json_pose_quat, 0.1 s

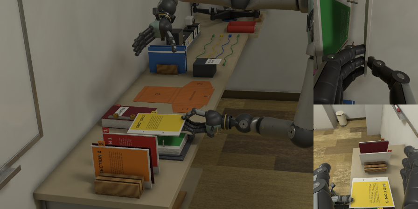R 689 78 410, 1 88 -48, 100 -1 -1, 126, tips 0 -75 145, 23 74 147, 0 74 147, -23 74 147. L 589 54 112, 100 -1 0, 0 13 99, 0, tips 0 9 144, 23 -8 146, 0 -7 146, -23 -7 146. Base. Camera 156 1902 956, 26 -89 -38, -96 -26 -6
{"right": {"position": [0.689, 0.078, 0.410], "rotation": [0.362, -0.612, -0.603, -0.362], "gripper": 0.126, "thumb": [0.000, -0.075, 0.145], "index": [0.023, 0.074, 0.147], "middle": [0.000, 0.074, 0.147], "ring": [-0.023, 0.074, 0.147]}, "left": {"position": [0.589, 0.054, 0.112], "rotation": [0.534, 0.471, 0.528, 0.463], "gripper": 0.000, "thumb": [0.000, 0.009, 0.144], "index": [0.023, -0.008, 0.146], "middle": [0.000, -0.007, 0.146], "ring": [-0.023, -0.007, 0.146]}, "base": [0.000, 0.000, 0.000]}

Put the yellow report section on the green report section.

{"left": {"position": [0.588, 0.054, 0.111], "rotation": [0.534, 0.470, 0.527, 0.464], "thumb": [0.000, -0.019, 0.126], "index": [0.023, 0.007, 0.139], "middle": [0.000, 0.007, 0.139], "ring": [-0.023, 0.008, 0.139]}}
